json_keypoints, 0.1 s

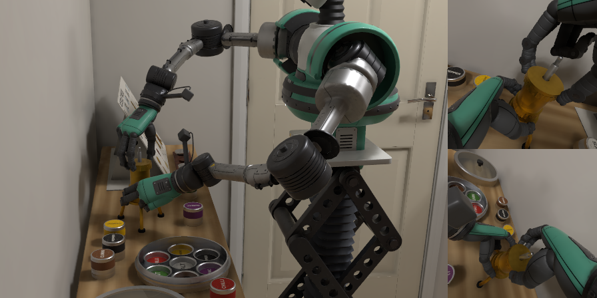R 481 11 163, 0 0 -100, 68 73 0, 51, tips 17 13 124, 25 79 125, 6 79 125, -10 41 57, -21 41 52. L 478 14 74, 28 -76 -58, -93 -38 5, 59, tips 15 -13 125, 24 -84 125, 7 -89 125, -10 -43 56, -22 -41 51. Base. Camera 462 1423 633, -13 -95 -30, -99 13 2
{"right": {"points": [481.8, 11.1, 282.8, 457.1, -14.8, 162.9, 505.7, 36.9, 162.7], "thumb": [16.7, 12.9, 124.4], "index": [24.6, 78.7, 125.2], "middle": [6.2, 79.0, 125.0], "ring": [-9.6, 40.8, 57.0], "little": [-21.5, 40.5, 52.2]}, "left": {"points": [444.6, 105.8, 143.3, 442.1, -0.7, 75.5, 514.8, 28.9, 71.8], "thumb": [15.4, -12.7, 124.5], "index": [24.3, -83.9, 125.2], "middle": [6.6, -88.8, 125.2], "ring": [-9.7, -43.4, 55.8], "little": [-21.8, -41.4, 50.9]}, "base": [0.0, 0.0, 0.000]}

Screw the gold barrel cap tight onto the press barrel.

{"right": {"points": [482.8, 10.4, 282.6, 456.4, -0.6, 162.7, 508.3, 21.6, 162.5], "thumb": [17.6, 41.5, 118.7], "index": [22.2, 62.2, 122.3], "middle": [6.0, 64.1, 121.1], "ring": [-10.1, 41.3, 56.5], "little": [-21.1, 40.5, 52.3]}, "left": {"points": [445.1, 105.5, 143.0, 449.7, 1.9, 74.8, 508.6, 25.9, 71.9], "thumb": [16.9, -42.4, 118.6], "index": [22.7, -69.4, 123.7], "middle": [5.8, -71.9, 122.7], "ring": [-9.8, -43.6, 55.4], "little": [-21.2, -41.0, 51.3]}, "base": [-0.1, -0.1, 0.000]}
